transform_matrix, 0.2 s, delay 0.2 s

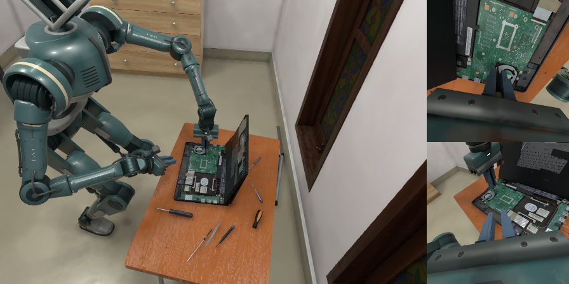R 398 -60 133, 51 72 -48, 82 -58 0, 14. L 505 117 68, 1 0 -100, -99 -16 -1, 9. Base. Camera 685 -828 1069, -11 70 -71, 98 20 5
right matrix: 0.277 0.817 0.505 0.398 0.387 -0.576 0.720 -0.060 0.880 -0.004 -0.476 0.133; gripper: 0.014
left matrix: 0.162 -0.987 0.008 0.505 -0.987 -0.162 0.003 0.117 -0.002 -0.008 -1.000 0.068; gripper: 0.009
base: 0.000 0.000 0.000

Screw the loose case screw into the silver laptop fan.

left matrix: -0.366 -0.931 0.003 0.506 -0.931 0.366 0.008 0.117 -0.008 0.000 -1.000 0.063; gripper: 0.000
